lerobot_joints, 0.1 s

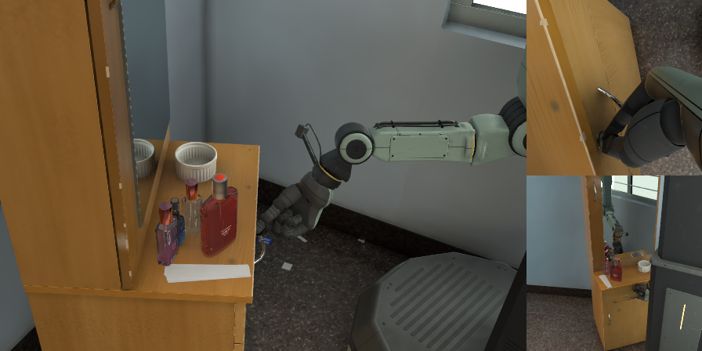R joints -47 -10 97 16 -53 135, 364 392 81, 18 94 -30, 13 -32 -94, 0, tips 18 47 148, 22 65 150, 8 54 75, -13 52 67. Torso joints 482. Camera -312 1089 967, 55 -57 -61, -69 -72 5
{"j1.pos": -46.6, "j2.pos": -10.4, "j3.pos": 97.2, "j4.pos": 15.8, "j5.pos": -53.1, "j6.pos": 135.2, "grip.pos": 0, "thumb_x.pos": 17.9, "thumb_y.pos": 47.0, "thumb_z.pos": 148.3, "index_x.pos": 22.1, "index_y.pos": 64.6, "index_z.pos": 149.9, "middle_x.pos": 8.1, "middle_y.pos": 54.1, "middle_z.pos": 75.4, "ring_x.pos": -13.4, "ring_y.pos": 51.7, "ring_z.pos": 67.2, "t1.pos": 481.7}

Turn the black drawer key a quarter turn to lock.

{"j1.pos": -41.3, "j2.pos": -9.8, "j3.pos": 94.1, "j4.pos": 29.2, "j5.pos": -52.8, "j6.pos": 127.0, "grip.pos": 0, "thumb_x.pos": 23.7, "thumb_y.pos": 65.4, "thumb_z.pos": 142.0, "index_x.pos": 25.2, "index_y.pos": 47.6, "index_z.pos": 143.3, "middle_x.pos": 8.1, "middle_y.pos": 54.1, "middle_z.pos": 75.3, "ring_x.pos": -13.4, "ring_y.pos": 51.8, "ring_z.pos": 67.3, "t1.pos": 481.6}
